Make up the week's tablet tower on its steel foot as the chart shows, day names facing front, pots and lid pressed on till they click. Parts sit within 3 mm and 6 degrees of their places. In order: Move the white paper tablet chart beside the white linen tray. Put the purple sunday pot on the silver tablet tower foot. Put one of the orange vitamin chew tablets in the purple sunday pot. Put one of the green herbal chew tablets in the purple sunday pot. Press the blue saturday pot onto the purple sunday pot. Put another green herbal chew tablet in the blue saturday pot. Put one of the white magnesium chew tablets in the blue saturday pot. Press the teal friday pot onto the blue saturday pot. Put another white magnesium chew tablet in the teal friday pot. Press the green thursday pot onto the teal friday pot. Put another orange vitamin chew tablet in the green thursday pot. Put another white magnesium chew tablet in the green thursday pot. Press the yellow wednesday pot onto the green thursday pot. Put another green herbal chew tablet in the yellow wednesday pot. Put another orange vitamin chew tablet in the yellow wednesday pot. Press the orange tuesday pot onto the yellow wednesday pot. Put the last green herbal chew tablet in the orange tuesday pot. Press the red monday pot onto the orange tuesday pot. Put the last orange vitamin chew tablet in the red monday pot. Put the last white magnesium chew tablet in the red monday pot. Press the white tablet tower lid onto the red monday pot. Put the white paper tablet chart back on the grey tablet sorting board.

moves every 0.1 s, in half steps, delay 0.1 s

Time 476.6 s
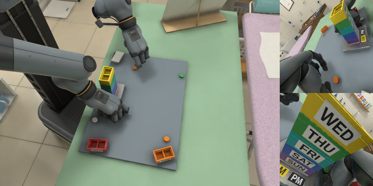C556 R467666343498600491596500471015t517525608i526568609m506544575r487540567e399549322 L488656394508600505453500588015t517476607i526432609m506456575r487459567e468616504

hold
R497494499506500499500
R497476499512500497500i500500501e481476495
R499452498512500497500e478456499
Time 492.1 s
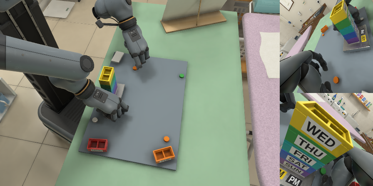C556 R467662343499600497596500471015t517524608i526568609m506544575r487540567e396544321 L489656394508600505453500588015t517476607i526432609m506456575r487459567e468616504

R501462502e486470504
R500482500
hold
hold
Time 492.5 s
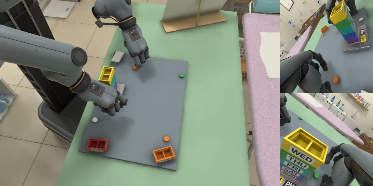C556 R467653343500600500596500471015t517524608i526568609m506544575r487540567e393537322 L488656394508600505453500588015t517476607i526432609m506456575r487459567e468616504

hold
R501516502496500500500
R501536502490500503500
R500550500490500503500
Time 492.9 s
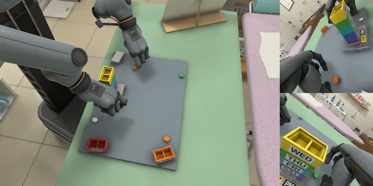C556 R467654343499600499596500471015t517524608i526568609m506544575r487540567e393538322 L488656394508600505453500588015t517476607i526432609m506456575r487459567e468616504

R502554499489500502500
R502544499491500501500
R498530501
R498518501497500499500
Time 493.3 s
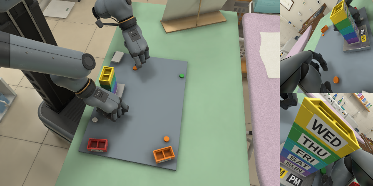C556 R467665342497600492596500471015t517524608i526568609m506544575r487540567e399546322 L489656394508600505453500588015t517476607i526432609m506456575r487459567e468616504

R500512500
R498510501
R498510501i500501500
hold
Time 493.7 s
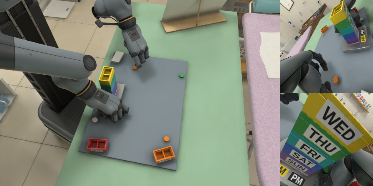C556 R467666342498600490596499471014t517524607i526568608m506544575r487540567e400548322 L488656395508600505453500588015t517476607i526432609m506456575r487459567e468616504

Ri500501501
R498506501501500502500
R497492499505500501500
R499476498511500498500
R501452497512500497500
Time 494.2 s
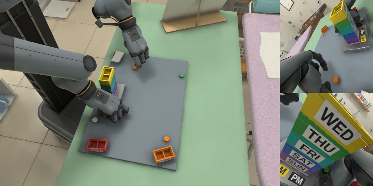C556 R467666343497600492596500471015t517525608i526568609m506544575r487540567e399548322 L488656394508600505453500588015t517476607i526432609m506456575r487459567e468616504

R500436500512500497500
R500444500e481452504
R498464501e492466507
R500482500
